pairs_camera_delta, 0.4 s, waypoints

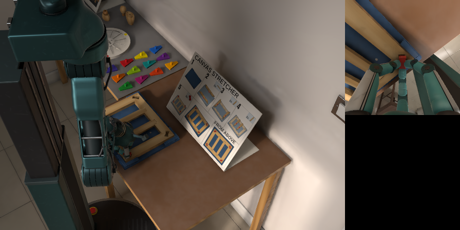R -193 150 1712, 0 64 76, -65 58 -49, 10, tips 0 -13 153, 11 7 153, -11 6 152. Base. Camera 1457, 0 -64 -76

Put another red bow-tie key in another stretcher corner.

position x=+0 y=+2 z=+3 rotation rx=+0.1 ry=-0.2 rz=-0.1 grip=-10 thumb thumb_x=+1 thumb_y=+7 thumb_z=-3 index index_x=-9 index_y=-9 index_z=-6 middle middle_x=+4 middle_y=-1 middle_z=-2 | base forward=+0 left=+0 turn_left=-0.1
